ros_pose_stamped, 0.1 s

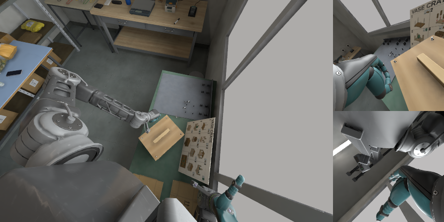R 255 -161 706, 67 20 72, -68 -23 70, 96, tips 15 -12 123, 21 106 124, 4 106 125, -13 107 122. L 313 265 224, -1 -1 -100, -100 1 1, 0, tips 18 -40 106, 20 -52 107, 7 -44 69, -10 -41 61. Base. Head 45 69. Camera 200 40 1013, 26 26 -93, 71 -71 0
right_pose: {position: {x: 0.2545, y: -0.1611, z: 0.7064}, orientation: {x: 0.228, y: 0.300, z: 0.752, w: 0.542}}
right_gripper: {position: 0.0960}
right_thumb: {thumb_x: 0.0149, thumb_y: -0.0121, thumb_z: 0.1230}
right_index: {index_x: 0.0211, index_y: 0.1057, index_z: 0.1242}
right_middle: {middle_x: 0.0039, middle_y: 0.1064, middle_z: 0.1253}
right_ring: {ring_x: -0.0125, ring_y: 0.1068, ring_z: 0.1216}
left_pose: {position: {x: 0.3127, y: 0.2648, z: 0.2243}, orientation: {x: 0.704, y: -0.710, z: -0.002, w: 0.006}}
left_gripper: {position: 0.0000}
left_thumb: {thumb_x: 0.0177, thumb_y: -0.0400, thumb_z: 0.1058}
left_index: {index_x: 0.0198, index_y: -0.0517, index_z: 0.1072}
left_middle: {middle_x: 0.0066, middle_y: -0.0436, middle_z: 0.0686}
left_ring: {ring_x: -0.0100, ring_y: -0.0412, ring_z: 0.0610}
base: {forward: 0.0000, left: 0.0000, turn_left: 0.000}
head: {pan: 0.784, tilt: 1.200}

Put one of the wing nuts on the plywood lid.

right_pose: {position: {x: 0.2547, y: -0.1613, z: 0.7065}, orientation: {x: 0.227, y: 0.300, z: 0.752, w: 0.542}}
right_thumb: {thumb_x: 0.0149, thumb_y: -0.0120, thumb_z: 0.1231}
right_index: {index_x: 0.0211, index_y: 0.1056, index_z: 0.1242}
right_middle: {middle_x: 0.0039, middle_y: 0.1063, middle_z: 0.1253}
right_ring: {ring_x: -0.0126, ring_y: 0.1067, ring_z: 0.1216}
left_pose: {position: {x: 0.3380, y: 0.2534, z: 0.2293}, orientation: {x: 0.783, y: -0.622, z: -0.006, w: 0.010}}
left_thumb: {thumb_x: 0.0177, thumb_y: -0.0421, thumb_z: 0.1048}
left_index: {index_x: 0.0202, index_y: -0.0506, index_z: 0.1064}
left_middle: {middle_x: 0.0065, middle_y: -0.0436, middle_z: 0.0685}
left_ring: {ring_x: -0.0099, ring_y: -0.0413, ring_z: 0.0609}
base: {forward: 0.0001, left: 0.0001, turn_left: 0.000}
head: {pan: 0.782, tilt: 1.200}
